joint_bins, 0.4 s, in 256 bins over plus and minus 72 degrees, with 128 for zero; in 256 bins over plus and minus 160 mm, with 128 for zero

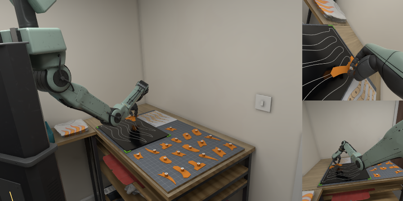R joints 8 42 70 36 -94 -77, 760 24 81, 18 -4 -98, 28 96 2, 3, tips 20 40 148, 21 70 150, 8 53 81, -13 49 73. Torso joints 620. Base. Camera -531 -688 628, 88 38 -29, 38 -92 -7

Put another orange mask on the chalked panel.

117 145 92 133 120 86 0 128 128 128 128 128 128 128 128 128 128 128 128 128 128 128 128
